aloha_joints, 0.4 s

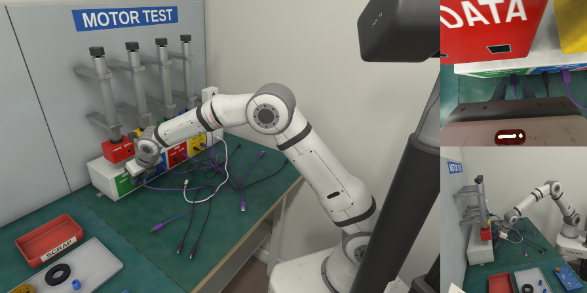R joints -50 37 83 -17 31 29, 547 531 56, 43 28 -86, 55 -84 0, 30. Torso joints 329. Base. Camera -269 484 616, 83 -26 -49, -30 -95 0
[-0.876, 0.638, 1.450, -0.295, 0.549, 0.512, 0.27, 0.329, 0.000, 0.000, 0.000]

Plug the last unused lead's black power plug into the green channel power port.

[-0.869, 0.514, 1.591, -0.137, 0.500, 0.231, 0.27, 0.329, 0.000, 0.000, 0.000]
